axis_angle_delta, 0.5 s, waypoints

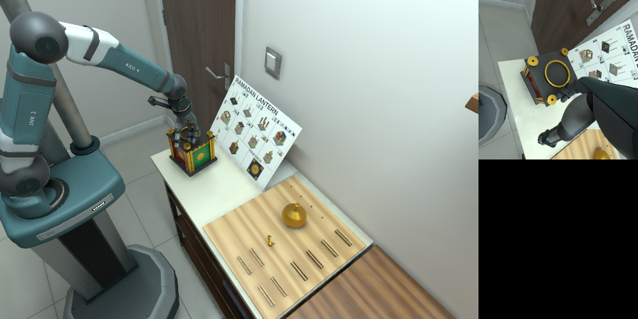R 81 456 204, 24 -40 -89, -30 84 -46, 79, tips 15 -1 124, 24 94 125, 6 94 125. Base. Camera 763 68 943, -49 48 -73, 68 74 3

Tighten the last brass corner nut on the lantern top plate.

position: 0.6 -0.5 0.8; rotation: -0.46 -0.06 0.89 23.8; thumb: 0.0 0.0 0.0; index: 0.0 0.1 -0.1; middle: 0.1 0.0 0.0
base: 0.0 0.0 0.0
